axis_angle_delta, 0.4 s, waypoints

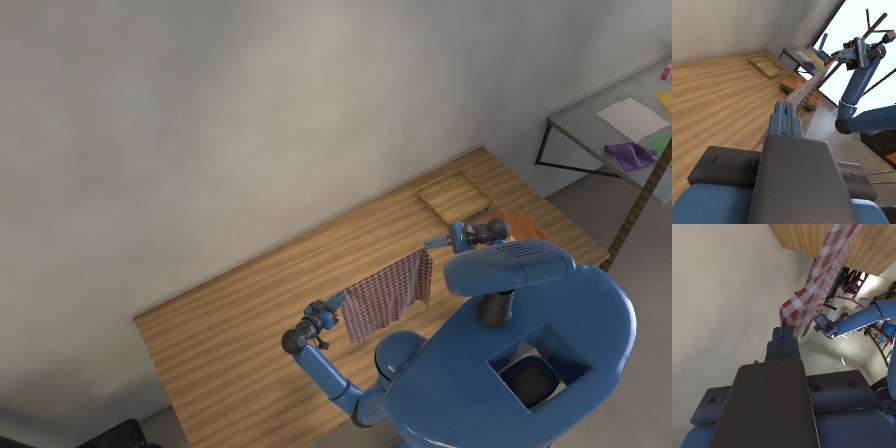R 447 -166 1270, 48 83 -28, -79 27 -55, 2. L 457 167 1223, 36 -91 -19, -85 -40 33, 2. Base. Camera -385 643 2741, 56 -31 -77, -52 -85 -3

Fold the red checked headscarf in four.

right position: -1.3 -0.4 -3.6; rotation: 0.15 0.76 -0.63 5.3; gripper: 0.0
left position: -1.9 0.4 -0.8; rotation: 0.76 -0.44 0.48 6.1; gripper: 0.0
base: 0.0 0.0 0.0
